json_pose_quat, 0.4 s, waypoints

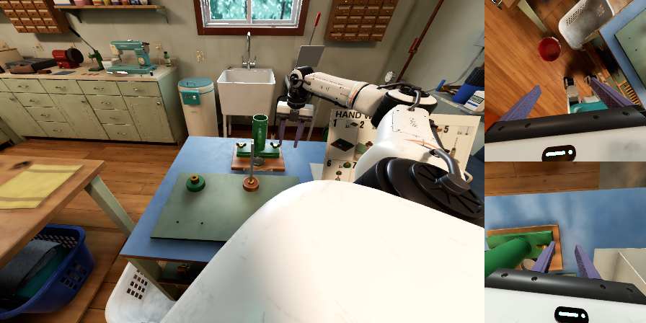R 314 -685 77, 0 0 -100, -94 -33 0, 51. L 338 158 288, 0 0 -100, 0 -100 0, 128. Base. Head -55 40. Camera 119 -70 494, 44 -62 -65, -82 -58 0
{"right": {"position": [0.314, -0.685, 0.077], "rotation": [0.001, 0.815, -0.579, 0.001], "gripper": 0.051}, "left": {"position": [0.338, 0.158, 0.288], "rotation": [0.001, 1.000, 0.001, 0.000], "gripper": 0.128}, "base": [0.000, 0.000, 0.000], "head": [-0.957, 0.701]}

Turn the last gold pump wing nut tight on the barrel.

{"right": {"position": [0.319, -0.648, 0.077], "rotation": [-0.001, 0.815, -0.580, 0.005], "gripper": 0.050}, "left": {"position": [0.338, 0.159, 0.288]}}
